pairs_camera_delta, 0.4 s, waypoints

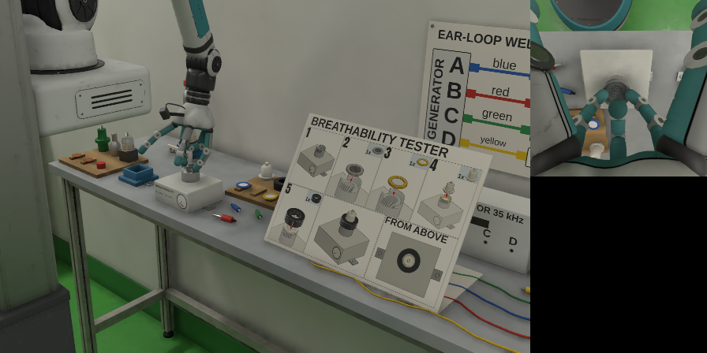R -194 -37 1531, -18 97 17, 9 -16 98, 90, tips 0 -119 127, 110 -36 130, 11 15 148, 12 -18 94, -23 -8 151. Camera 624, 0 -93 -36

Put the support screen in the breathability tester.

position x=+0 y=+1 z=+0 rotation rx=+0.0 ry=+0.0 rz=+0.1 grip=+4 thumb thumb_x=+0 thumb_y=+0 thumb_z=+0 index index_x=+1 index_y=+0 index_z=-1 middle middle_x=+3 middle_y=+4 middle_z=+0 ring ring_x=+0 ring_y=+0 ring_z=+0 little little_x=-5 little_y=-1 little_z=+0
